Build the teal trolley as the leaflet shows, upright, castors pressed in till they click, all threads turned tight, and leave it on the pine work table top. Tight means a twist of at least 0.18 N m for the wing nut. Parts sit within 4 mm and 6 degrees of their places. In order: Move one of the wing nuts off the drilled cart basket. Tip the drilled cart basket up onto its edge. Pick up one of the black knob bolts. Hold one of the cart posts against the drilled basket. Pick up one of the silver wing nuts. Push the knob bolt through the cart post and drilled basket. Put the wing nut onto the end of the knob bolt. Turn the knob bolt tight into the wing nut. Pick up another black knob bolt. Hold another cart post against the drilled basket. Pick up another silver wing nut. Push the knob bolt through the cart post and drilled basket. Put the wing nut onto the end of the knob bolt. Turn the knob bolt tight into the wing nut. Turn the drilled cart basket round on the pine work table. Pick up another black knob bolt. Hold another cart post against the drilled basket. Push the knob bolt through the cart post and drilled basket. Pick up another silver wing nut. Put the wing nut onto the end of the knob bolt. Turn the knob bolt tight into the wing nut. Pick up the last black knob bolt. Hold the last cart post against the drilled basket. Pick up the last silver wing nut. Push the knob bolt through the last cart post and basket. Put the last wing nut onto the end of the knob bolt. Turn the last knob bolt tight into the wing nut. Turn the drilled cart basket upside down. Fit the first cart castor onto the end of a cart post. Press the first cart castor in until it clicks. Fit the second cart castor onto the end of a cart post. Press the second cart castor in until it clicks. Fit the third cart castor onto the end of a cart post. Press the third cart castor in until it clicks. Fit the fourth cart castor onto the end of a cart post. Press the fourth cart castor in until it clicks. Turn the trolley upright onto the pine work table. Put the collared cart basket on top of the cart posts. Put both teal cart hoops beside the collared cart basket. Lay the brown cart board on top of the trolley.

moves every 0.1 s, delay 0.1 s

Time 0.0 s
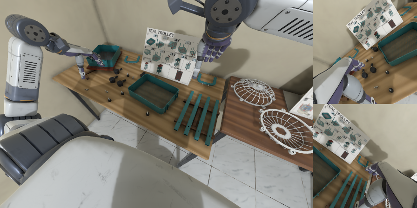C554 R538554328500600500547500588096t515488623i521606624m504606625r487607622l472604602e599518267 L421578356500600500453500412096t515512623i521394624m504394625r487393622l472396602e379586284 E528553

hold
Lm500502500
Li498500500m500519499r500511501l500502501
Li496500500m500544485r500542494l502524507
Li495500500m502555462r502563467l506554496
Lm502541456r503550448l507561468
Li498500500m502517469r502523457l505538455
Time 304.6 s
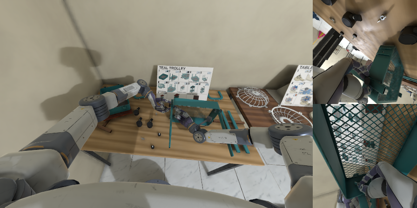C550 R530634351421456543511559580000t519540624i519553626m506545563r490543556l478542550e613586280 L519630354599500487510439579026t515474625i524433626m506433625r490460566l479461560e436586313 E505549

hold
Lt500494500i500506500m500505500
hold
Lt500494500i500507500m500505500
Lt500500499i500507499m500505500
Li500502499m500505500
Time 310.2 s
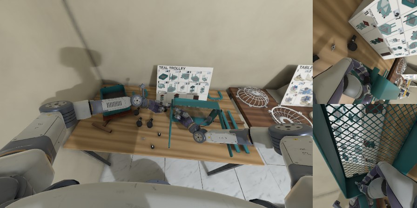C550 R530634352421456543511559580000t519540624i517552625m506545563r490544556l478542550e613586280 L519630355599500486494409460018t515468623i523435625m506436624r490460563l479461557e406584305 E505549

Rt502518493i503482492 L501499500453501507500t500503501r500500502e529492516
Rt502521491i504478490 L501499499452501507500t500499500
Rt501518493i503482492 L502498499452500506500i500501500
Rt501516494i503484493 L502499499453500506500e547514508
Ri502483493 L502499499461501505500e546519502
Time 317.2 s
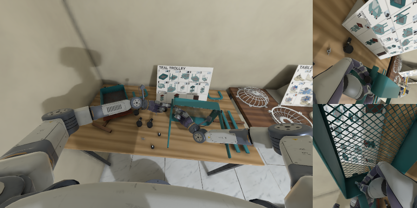C550 R530634352421456543511559580000t518541624i517552625m506545563r490543555l478542550e613586280 L520631354599499483490415448019t516468623i523434624m506434624r490460562l479460556e405590301 E505549

L500500501452501509500i500502500r500500497l500499498e526484520
L500499501452501509500t501497500r500499497l500499498
L501499501452501508500t501507502i501497502m500496502r500499505l500500502
L501500500452501508500t502508502r500500507l501502504
L501499501455501507500t504507501m500497501
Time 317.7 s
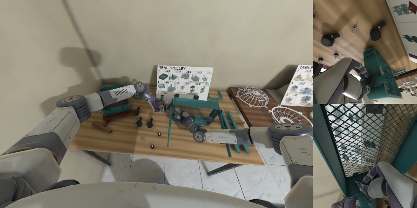C550 R530633352421456543511559580000t518541624i517552625m506545563r490543555l478542550e613586280 L519631354599500484505406532019t512470624i523436624m506435624r490459559l479460554e419584311 E505549

Rt502534482 L501498501463500506500t505503501i500499500l500501503
L501499499471500504500
L501499499485501501500t501498500
L501499499495501500500t499497499l500500501
hold
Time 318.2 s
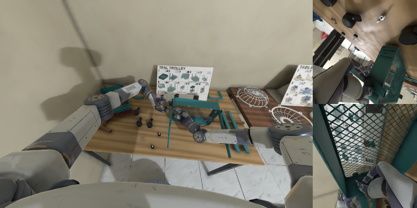C550 R530633352421456543511559580000t519540624i517551625m506545563r490543555l478542550e613586280 L519630354599500483514441580029t516477625i524433625m506433625r490459566l479461559e440586314 E505549

Rt500534481 L500500500
R500500500 Lt499497499
hold
Lt499497500
hold
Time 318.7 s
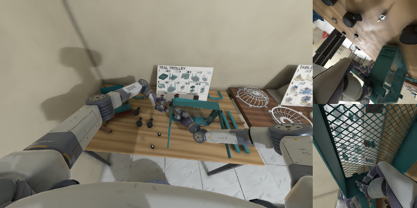C550 R530633351421456543511559580000t519540624i517551625m506545563r490543555l478542550e613586280 L520630354599500483514442580027t515475624i524433625m506433625r490459566l478461559e441586314 E505549

Lt499500500i500505500m500505500
hold
Lt500501500i500505500m500505500
Rt500533482i507468480 L500500501i500506500m500505500
Rt498526488i505474486m500500499 Li500505500m500505500
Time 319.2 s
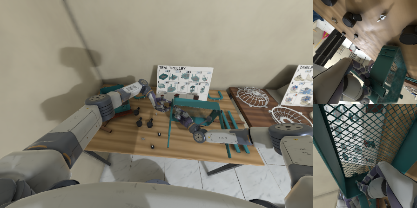C550 R530633351421456543511559580000t518541624i517552625m506545563r490543555l478542550e613586280 L520630354599500483514442580023t515476625i524438626m506438625r490459566l478461559e441586314 E505549

Rt497518493i504482492 Li500506500m500505500
Rt497516494i503484493 Lt500499500i500506500m500505500
Li500501500m500505500
Rt498517493 Lm500505500
Rt499520492i504481492 Lt501494499i499504499m500501499
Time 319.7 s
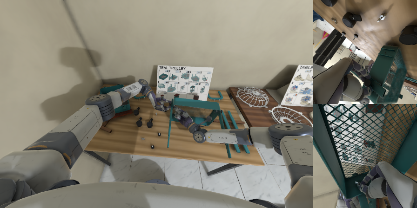C550 R530633352421456543511559580000t517540625i517552625m506545562r490543555l478542550e613586280 L519630354599500483514442580017t515476625i524444626m506444626r490459566l478461559e442585314 E505549

Rt499523490i504478489m500500501 Lt501489498i499507498m500502498r500500499l500499499
Rt500526488i505474487 Lt501488498i499508498m500503498r500500497l501500497
Rt500528486i505473485 Ll501499497
Rt499520492i503480491m500500499 Lr500500497
Rt499516494i503484493 Lm499504498r500500497l501499498
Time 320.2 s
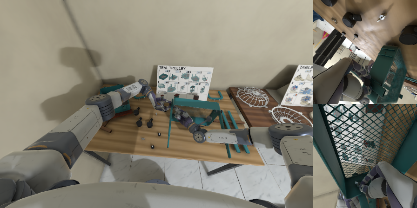C550 R530633351421456543511559580000t517540624i517552625m506545563r490543555l478542550e613586280 L519630354599500483514442580015t514474625i525445626m507445625r490459563l479461557e442585314 E505549

Ll500500498
Rt499517493i503483492 L500500500503500499500r500500497l500500498
Rt500521491i504479490m500500501 L500500500514500497500
R499500500t499519492i503482492 L500500500526499495500r500499497l500499498
Rt500521491i504479490 L500500500537499494500
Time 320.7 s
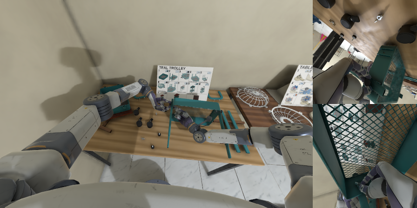C550 R530634351421456543511559580000t516540624i517552625m506545562r490543555l478542550e613586280 L519630354598500483512431571014t514474625i525445626m506445625r490459559l479460554e432585313 E505549

Rt501524489i504476488 L500500500544500492500e451495490
Rt502527487i503472485 L500499499546500492500t502488497i498508497r499499499l500499499
Rt504530484i505469482 L500499500547499492500t501487497r499499499l500499499
Rt505533482i507466480 L500499500547499491500i497509496m500504498l500499499
Rt506533482i507466479 L500499500547500491500i497510496r500499499
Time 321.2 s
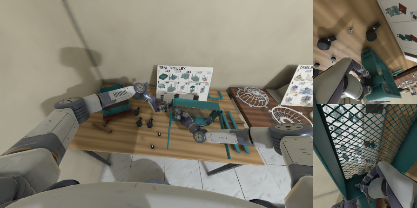C550 R530633351421456543511559580000t514542624i517552625m506545563r490543555l478542550e613586280 L520631354599500483499400496014t515473625i525444626m506445625r490458557l478458552e410587306 E505549

L500499500547500491500
L500499500545499491500e486521480
L501498500541499492500
L503498499537499493500
L503499500534500493500
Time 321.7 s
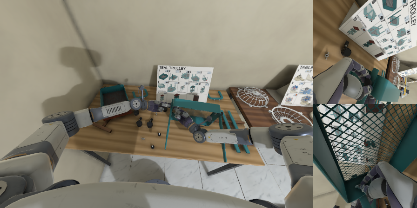C550 R530633351421456542510559580000t512542623i517552625m506545563r490543555l478542550e613586280 L519630354598500482486437424014t516473625i525443626m506445625r490457556l478458551e404600293 E505549

R500501500500500500500t511532483 L503499500532500493500
L502500500531499493500
Rt512529484i506470481 L502500500531499493500
Rt510518489i504482488 L501502500532498493500
Ri503485489 L502502500533499493500t503487497i498506498m500506498
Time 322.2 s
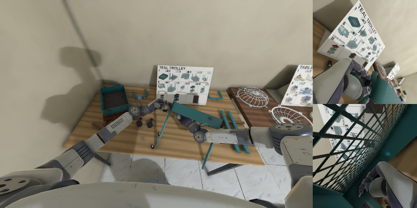C550 R530633352421456543511559580000t509556617i520536618m506546562r490543555l478542550e613586280 L519630355598500482482494402012t514473625i524448625m506445625r490457556l478458551e424628270 E505549

Rt509512494i502489493r500500501 L502502499532499493500t501491498i499502500m500502500
Rt508507497i501494496m500499501r500499501l500500501 L503501499530499493500t499490497i499502499r500500501l500501501
Rt507503500i500499499m500498502r500499502l500499502 L503501498520500495500
Rt507498502i499503502m500498503r500499502l501499502 L504501498t496491498r500501502l501501502
Rt507494504i499507504m500499504r500499503l501499503
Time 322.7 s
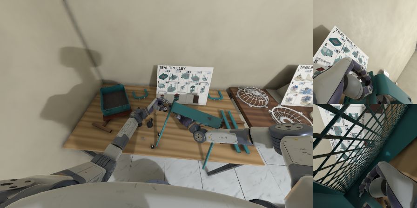C550 R530633352421456543511559580000t509554618i519537619m506545563r490542557l478541552e613586280 L519630355599500483485542411012t518473624i523446625m506446625r490457557l478459552e441632266 E505549

Rt506493504i498508504m500499505r500499503l501499503
Rt507495503i499506502r500499503 Lt495492498m500501499r500500501
Rt507497502i499503501 Lt498496500i500501500
R499499498500501500500t508498502i500502501 Lt500501500i500499500m500499500r500500499
R501499496501503501500t508499501i500501501m500500501r500500499l500500499 Lt500503500i500497500m500497500r500500499
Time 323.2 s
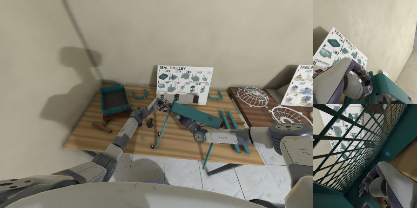C550 R530634352421456543511559580000t508553619i519540620m506544566r490541561l479540555e613586280 L519630355599500483485543411012t518474625i523446625m506446625r490458559l479459553e441632266 E505549

R502500494501505501500t508500501i500499500m500500499r500501498l500501498 Lt500504500i500495500m500495501
R503500492501508501500m500500498r500501497 L503501499t498510499i500484500m500484500r500500502l500500502
R503500490502511501500t508499501i500501500m500500498l500501498 L501501499t496508499i500485500r500500503l500502503
R502500489502513501500m500500498r500501497l500501498 L497501500t495505499m500489500r500500504
R501500489503514501500t507498501i499502501m500500498e494513496 L494501500t495501499r500500503l501502503e494498501
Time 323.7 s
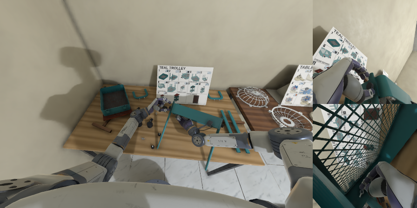C550 R532634349427454551520557580000t508552619i519540621m506545565r490542559l478541553e613590277 L519630355599500483485543411038t518485624i523433625m506433625r490458560l478460555e442631266 E505549

R501500490503512501500t507497502i499503502 L492500501t496498499l500500502
R500500494501509501500 L491500501t499497500r500500502l500500502
R501501497m500500499 L492500501t501495501
R501500499501502500500t507498502i499504502 L495501501t502493501l500500501
Rl500500499 Lr500501501l501499501
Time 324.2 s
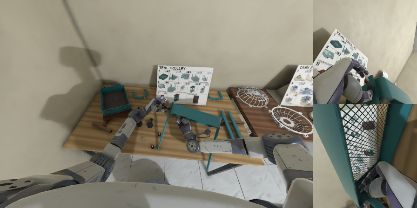C550 R533634345438452562533556576000t508551620i519540621m506545563r490543557l478542551e611595275 L515630355599499483485542411040t513484624i523429625m506429625r490458564l478462558e439631267 E505549

R500500500500500500500t507493503i499508503 L499500500t501496500
Rt506494504m500499502r500500501l501499501 Lr500501501
Rt506496503i500506502m500499504r500499503l501499503 Lr500501501
Ri500506503m500498503r500498503l501499504
Rt506494503i500508504m500499503r500498503 L500501499500502500500
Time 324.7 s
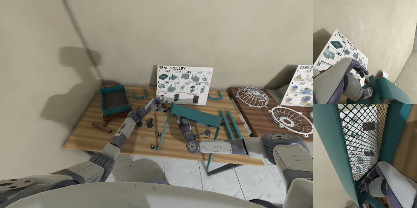C550 R533634345438452562533555577000t508550621i519541621m506545565r490542558l479541553e611596275 L514630355598499483485542411034t515478624i523429625m506429625r490460566l479461559e438631267 E505549

Rt505488503i500514504m500499505r500498503l500499504 L500503499499505500500
Rt504482503i499519504r500498503l500499504 L500504498497509501500
Rt504482502i499519503r500498503l500499504 L499506496496512502500
Rm500500505r500500502 L499506496497512501500
Ri499510500r500500502 L499504498498509501500
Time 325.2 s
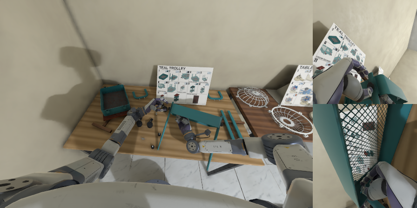C550 R533634345438452562533555577002t512534624i518559627m506543571r490539563l478539559e611596275 L514633353595500469471538412034t515478624i523429625m506429625r490460566l479461559e437628273 E505549

Rt501498501i499503499r500501501 L500502499499505501500
R499501500501499499500i499500499r500501501
R499502499501498498500t502500500i499499499r500501501
R499504498502497497500r500501501
R499504497502497497500t501500500
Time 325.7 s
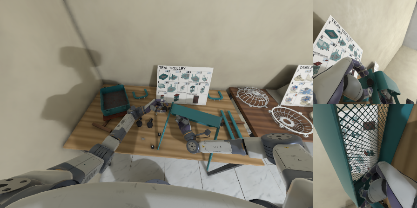C550 R532635345436452560533553578008t514530624i517563626m506543575r490540565l478539559e611595275 L514633353593500463465537414034t515478624i523429625m506429625r490460566l479461559e437627275 E505549

R499504498502497497500i499500500
R500502499t501500501
Rt501500500i499500500
hold
hold
L501500500
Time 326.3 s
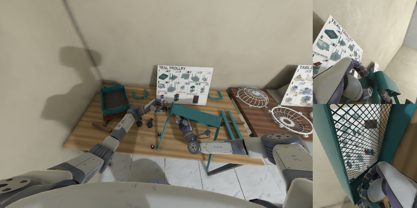C550 R532636344432453557532550580008t515530624i516564626m506543575r490540566l478539559e611595275 L514633353593500463465537414034t515478624i523429625m506429625r490460566l479461559e437627275 E505549

L502500499
L505500498
L507500497499500500500
L507499497
L507499497
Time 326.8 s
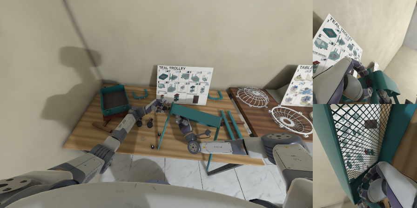C550 R532636344432453557532550580008t515530624i516564626m506543575r490540566l478539559e611595275 L516633352593500463465536413034t515478624i523429625m506429625r490460566l479461559e438628275 E505549

L505500498
L503500499
hold
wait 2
Lt500496500i500504500m500505500
hold
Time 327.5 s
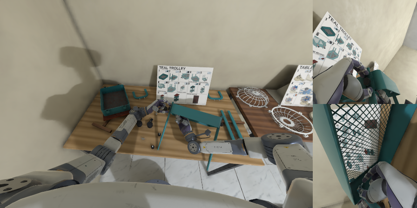C550 R532636344432453557532550580008t515530624i516564626m506543575r490540566l478539559e611595275 L518633351593500463465536413034t515478624i523429625m506429625r490460566l479461559e438628274 E505549

Lt500496500i500504500m500505500
Lt500496500i500504500m500505500
Lt500496500i500504500m500505500
Lt500496500i500505500m500505500
Lt500496500i500505500m500505500
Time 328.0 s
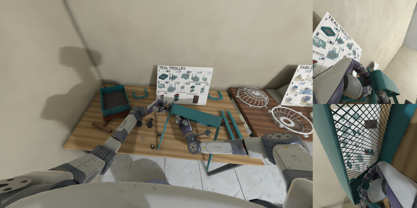C550 R532636344432453557532550580008t515530624i516564626m506543575r490540566l478539559e611595275 L518633351593500463465536413021t515472624i523435625m506437625r490460566l479461559e438628274 E505549

Lt500501500i500505500m500501500
Li500505500m500500499
Lt500497500i500501500m500503499
Lt500491498i500502499m500505498r500500499l500500499
Lt501490497i499503498m500506498r500500497l500500497
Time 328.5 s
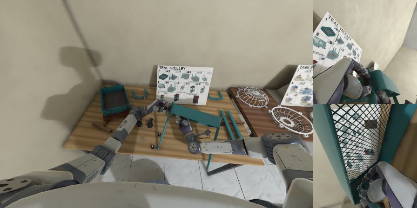C550 R532636344432453557532550580008t515530624i516564626m506543575r490540566l478539559e611595275 L518633351593500463465536413018t515472625i524441626m506438625r490460566l479461559e438628274 E505549

Lt500490497i499504498m500506498
Lt500491498r500500497l501500497
Lr500500497l501500498
Ll500500498
Lr500500497l500500498
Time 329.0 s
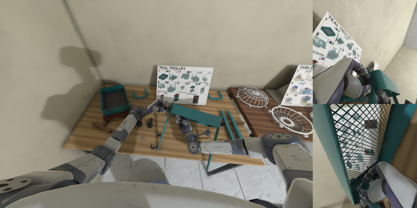C550 R532636344432453557532550580008t515530624i516564626m506543575r490540566l478539559e611595275 L518633351593500463465536413015t515470624i523441625m506439626r491460561l479461555e438628274 E505549

hold
L501500500495500502500r500499497l500499498
L501500500487500505500
L500500500477500509500e472498498
L499500499469500513500r499499499l500499499
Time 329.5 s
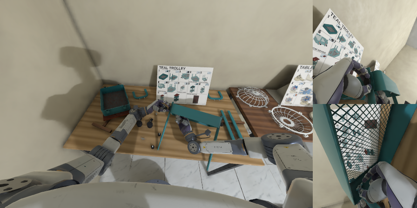C550 R532636344432453557532550580008t515530624i516564626m506543575r490540566l478539559e611595275 L518633351593499463464527411015t515470624i523441625m506439626r491460558l479460553e436628273 E505549

L499500499465500514500
L500500500464500514500t501489497m499507497r499499499l500499499
L500500500467500513500t501488497i499504499m499508497r500499499
L500500500473500511500i499505499
L500500500481500508500r500498499e486479519
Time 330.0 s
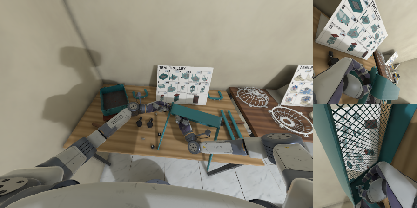C550 R532636344432453557532550580008t515530624i516564626m506543575r490540566l478539559e611595275 L518633351593499463465462414015t515469624i523441625m506439626r490458557l478458552e416619281 E505549

Lt500492498i500504499m500506498
L499500500498500501500i500503499r500499500
L500500500
hold
hold
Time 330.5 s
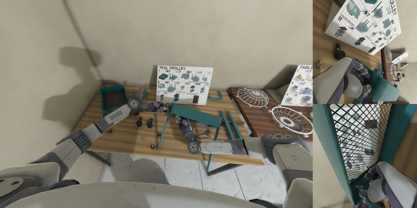C550 R532636344432453557532550580008t515530624i516564626m506543575r490540566l478539559e611595275 L518633351593499463469446422015t516470624i524441625m506439626r490457556l478458551e412613286 E505549

R500500500502500499500
R500500501504499497500
R499500502506499494500
R499500502509499492500
R499501502511498492500
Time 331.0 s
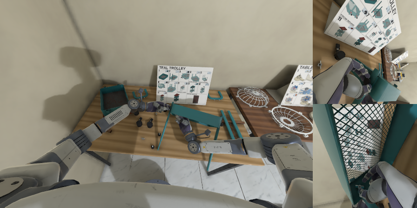C550 R532636344430453553534544583008t515530624i516564626m506543575r490540566l478539559e610596276 L518633351593500463469446422015t516470625i524441625m506439626r490457556l478458551e412613286 E505549

R500501502510498492500
R500500502508499494500
R499500502505499496500
hold
Lt499492498m500507497
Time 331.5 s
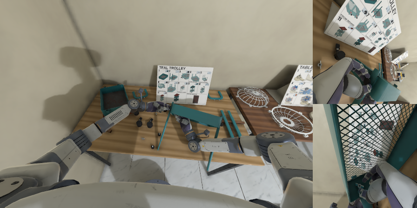C550 R531636345422455544536526590008t515530624i516564626m506543575r490540566l478539559e608597277 L518633351593499463469446422015t516470625i524441625m506439626r490457556l478458551e412613286 E505549

hold
hold
hold
R499500500
R497500501
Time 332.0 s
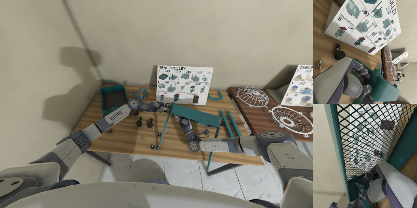C550 R531636345422455544536526590008t515530624i516564626m506543575r490540566l478539559e608597277 L518633351593499463469446422015t515470625i524441625m506439626r490457556l478458551e413613286 E505549

R495500502
R495500502
R496500501
R497500501
R498500501
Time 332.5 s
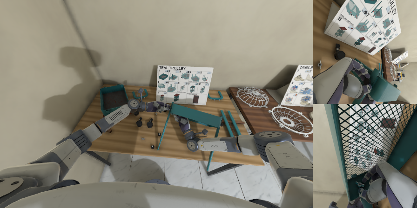C550 R529636346422455544536526590008t515530624i516564626m506543575r490540566l478539559e607597278 L518633351593499463469446422015t515470625i524441625m506439626r490457556l478458551e413613286 E505549

hold
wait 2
Rt500504500i500494500
hold
Rt500504500i500494500
Rt500504500i501494500
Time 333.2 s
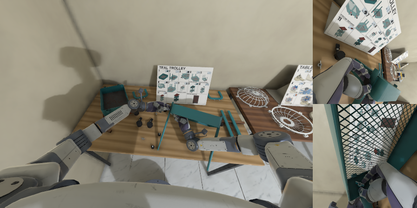C550 R528636346422455544536526590003t515533624i516559626m506543575r490540566l478539559e606597278 L518633351593499463469446422015t515470625i524441625m506439626r490457556l478458551e413613286 E505549

Rt500504500i501494500
Rt500504500i501494499
Rt500504500i500499499
Rt500504500i500500499
Rt500502499i501494498m500500499
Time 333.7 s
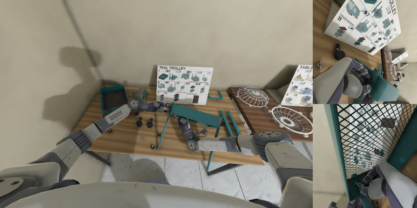C550 R528636346422455544536526590000t515539624i516555626m506543575r490540566l478539559e606597278 L518633351593499463469446422015t515470625i524441625m506439626r490457556l478458551e412613286 E505549

Rt501506497i502487496m500500497r500500498l501500499
Rt501511496i503482494r500500497l501500497
Rt501513495m500500497
Rt501509497i502489496m500500497r500500497l501500497
Rt500505498i501494498m500500497r500500497
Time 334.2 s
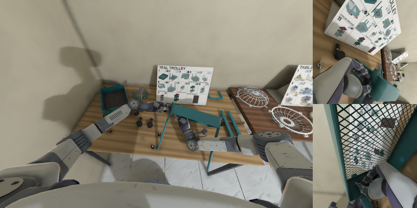C550 R528636346422455544536526590000t515539624i517552626m506543571r490540563l479539557e606597278 L518633351593499463469446422015t515470625i524441625m506439626r490457556l478458551e413613286 E505549

Rm500500497l500500498
Rm500500497r499501497l500501498
Rm500500497
hold
Rm500501499r500501499l500501499
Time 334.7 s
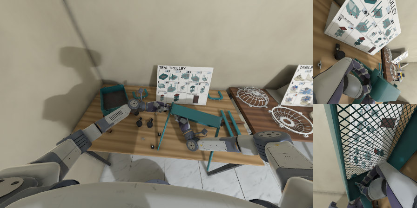C550 R528636346422455544536526590000t515538624i516552626m506543566r490541559l479540553e606597278 L518633351593499463469446422015t515470625i524441625m506439626r490457556l478458551e412613286 E505549

hold
L500500500505500498500
L500500500514500495500
L500500500523500491500
L500500500531500487500t500490497m500507496
Rt502507498i502491497m500500499 L500500500535500486500t500489497m500508496
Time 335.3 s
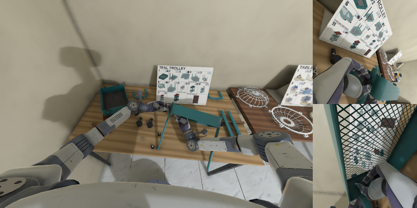C550 R528636346422455544536526590000t514539624i516552626m506544566r490542558l478541553e606597278 L518633351593500462465464413015t515470625i524441625m506440626r490457556l478458551e416619281 E505549

Rt503508498i502489496m500500498r500501499l500500499 L500501500536499485500t499488497i499504499
Rt503509497i502488495r500501498 L500501500533499486500m500508496
Rt503510497i502486495m500501498l500501499 L500500500527499489500
Rt503512496i502486494 L500499501519499492500t499487496
Ri502485494
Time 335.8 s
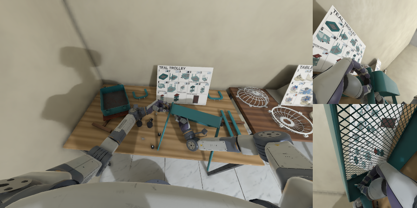C550 R528636346422455544536526590000t515539624i517552626m506545564r490542557l478541552e606597278 L518633351593500463464528411015t516470625i524441625m507440625r490457556l478458551e436628273 E505549

Rl500500499 L500500501502500499500
hold
hold
hold
hold
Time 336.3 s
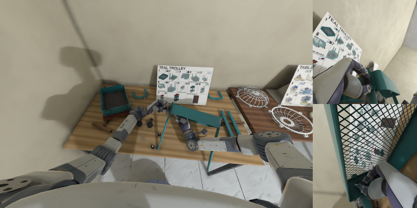C550 R528636346422455544536526590000t514539624i516552626m506545563r490542556l478542551e606597278 L518633351593499463466537414015t516470624i524441625m507440625r490457556l478458551e439628274 E505549

L500499500t499494498i500502499m500504498
L500499499498499501500t500501500i500501500m500501500
L500500499488499505500t500502500i500498500m500498500e483500496
Rt503510496i502487495 L500500499477500510500t500504500i500495500m500496500
Rt503506498i502492497 L500500499468500513500t500504500i500492500m500493500r500501502l500501501e457489506
Rt502505499i501494498m500500501l501500501 L500500500463500514500t500502500i500493500m500494500r500500504l500500503
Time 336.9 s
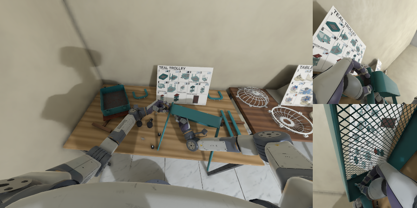C550 R528636346422455544536526590000t515539624i517552626m506545563r490542556l478542551e606598278 L518633351593500463464518408020t516473624i524439625m507438626r490457556l478458551e432628273 E505549

Rm500499501r500500501 L500500500461500515500m500497500r500501504l500501504
Rm500499502l501499501 L500500500461500516500t499499500i500499500
Rl500499501 L500500500460500516500r500503504l501503504
R500500500 L499500501457500517500r500502504l501502503e484455540
L499500501454500518500r500501504l501501503
